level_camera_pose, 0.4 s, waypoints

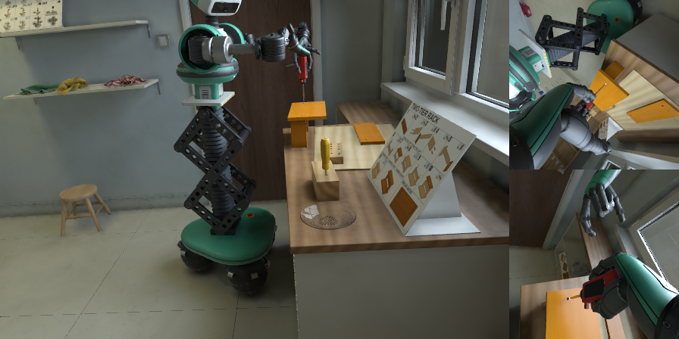R 206 237 1947, 3 100 -1, 68 -1 74, 33, tips -2 20 122, 21 65 124, 5 72 125, -13 78 122, -27 68 109. L 287 200 2091, 50 44 -74, 81 -54 22, 88, tips 15 5 124, 24 -98 125, 6 -98 125, -10 -40 66, -21 -39 60. Base. Camera 1291, -3 36 93, 100 9 0
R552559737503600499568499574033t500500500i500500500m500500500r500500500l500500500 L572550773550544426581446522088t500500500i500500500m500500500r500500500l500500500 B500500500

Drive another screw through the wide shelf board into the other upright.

R552562737502600499568499574018t515549480i499478491m499484495r501493499 Lt500501501
